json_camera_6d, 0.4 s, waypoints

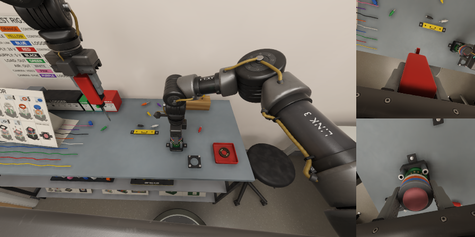R -8 86 666, 0 65 76, 3 -76 65, 56. L -279 -93 438, -1 65 76, 100 3 -2, 42. Base. Camera 1520, 0 -65 -76
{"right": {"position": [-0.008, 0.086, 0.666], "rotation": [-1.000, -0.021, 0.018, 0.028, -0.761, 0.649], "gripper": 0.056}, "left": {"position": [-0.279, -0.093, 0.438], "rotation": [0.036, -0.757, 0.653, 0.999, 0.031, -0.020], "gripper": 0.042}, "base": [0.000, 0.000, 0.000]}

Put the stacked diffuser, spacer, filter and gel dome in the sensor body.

{"right": {"position": [-0.008, 0.093, 0.673], "rotation": [-1.000, -0.022, 0.017, 0.028, -0.761, 0.648], "gripper": 0.050}, "left": {"position": [-0.278, -0.094, 0.437], "rotation": [0.036, -0.757, 0.653, 0.999, 0.032, -0.019], "gripper": 0.032}, "base": [0.000, 0.000, 0.000]}
